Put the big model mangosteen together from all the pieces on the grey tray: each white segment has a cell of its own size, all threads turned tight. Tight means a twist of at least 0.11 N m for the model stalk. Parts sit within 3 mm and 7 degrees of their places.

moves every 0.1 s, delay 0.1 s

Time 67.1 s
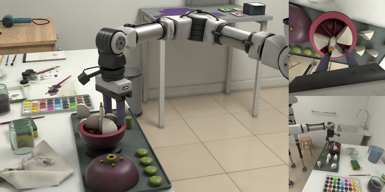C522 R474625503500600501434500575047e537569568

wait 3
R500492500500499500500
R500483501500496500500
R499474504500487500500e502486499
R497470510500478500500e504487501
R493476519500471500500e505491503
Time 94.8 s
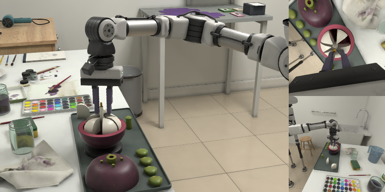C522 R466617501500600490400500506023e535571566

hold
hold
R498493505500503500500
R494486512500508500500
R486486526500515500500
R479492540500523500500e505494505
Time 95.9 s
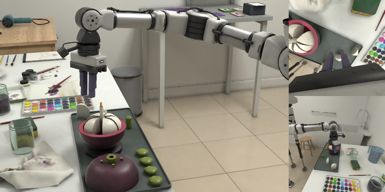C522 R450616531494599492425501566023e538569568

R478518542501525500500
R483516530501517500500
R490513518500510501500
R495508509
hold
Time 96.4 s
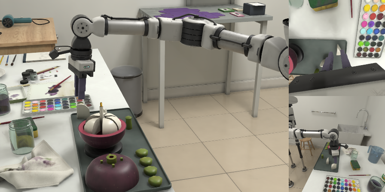C522 R441624547491599494451501587023e535574566

R500500500501500500500
R500500499
hold
R500501499
R500505500e502498501
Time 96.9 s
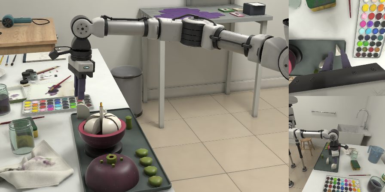C522 R440625548491599495452500588023e535574566

R500510500
R500513500
R500514500
R500511500
R500507499
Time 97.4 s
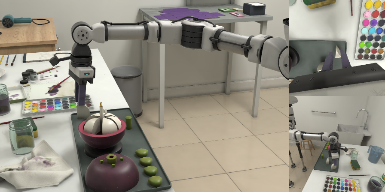C522 R440630548491599495452500587023e535575566

R500503500
R500501500
hold
hold
R500500500500500500496
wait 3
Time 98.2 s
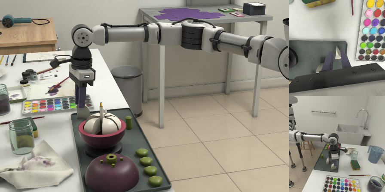C522 R441632548491599495452500587023e535577567

R500500500500500500496
hold
R500500500500500500496
hold
R499500500500500500496
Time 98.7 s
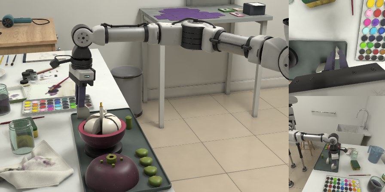C522 R441632548491599495452500587014e535577567

hold
R500495499500496500500
R501487498500490500500
R503477493500480500500
R506470484500467500500
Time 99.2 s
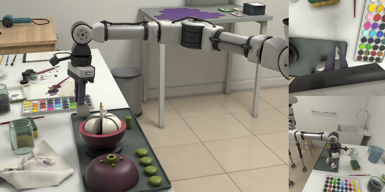C522 R441628547492599494443500582014e535576566

R508468476500458500500e497486495
R510471472500453500500e497485494
R511475469500450500500e495487492
R512480468500449499500e494491490
R512483467500450499500e493494489
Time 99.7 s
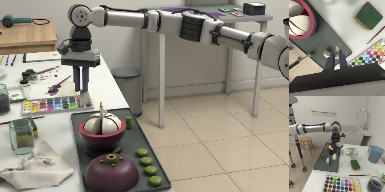C522 R446613533498599490401500514014e534569564

R512486467500450500500e493496490
R512488467500450500500e493495489
R512489467500450500500e491495487
R512490466500450499500e491495485
R513491464500449499500e492492485
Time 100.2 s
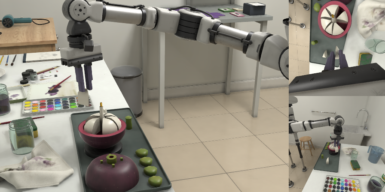C522 R453606516507599493429500430014e530566558

R513493462500452500500e493487485
R513495462499457500500e494489486
R511497468499465500500e494496488
R508501476500476500500e495501491
R505503486500487500500e497501495
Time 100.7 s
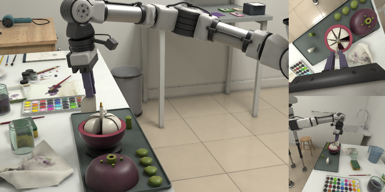C522 R460603498511599500498500400014e526562550

R502502494500495500500
hold
hold
R500507500
R500515500
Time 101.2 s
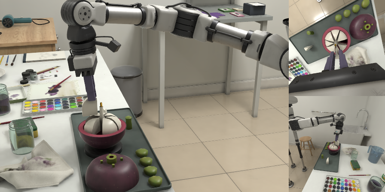C522 R460604495510599501506501400014e526562549

R500519501
R500519501
R500515500
R500513499
R500510500
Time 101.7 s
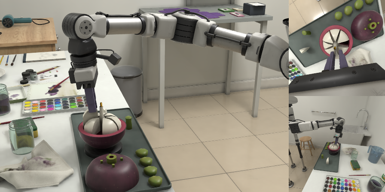C522 R460613495511599501506501400014e525567550

R500508500
R500506500
R500506500
hold
hold
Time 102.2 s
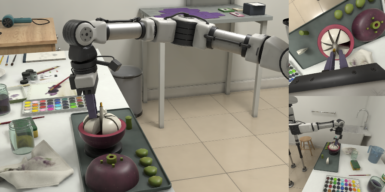C522 R460617495511599501506501400014e525569551

R500500500
hold
R500500500500500500510
R500500500500500500507
Re500495499
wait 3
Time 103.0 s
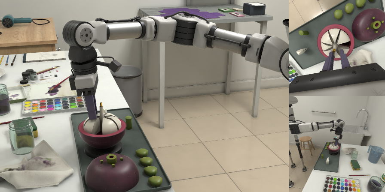C522 R460617495511599501506501400021e525568551

hold
hold
R500495506500505500500
R501491514500511500500
R503491527500521500500
R504494538500531500500
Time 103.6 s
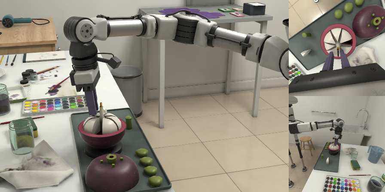C522 R461615499511599500494501400021e526568553

R504499545500540500500e520499529
R503502546500545500500e523497529
R503506547500546500500e525500529
R504510546500545500500e524504527
R503515542500541500500e522506523
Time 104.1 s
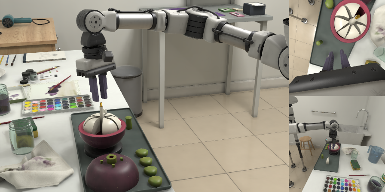C522 R462616523507599493427500432021e537567567

R502518535500534500500e518507518
R501518523499523500500e512507512
R501516512500514500500
R501510504
R500503501
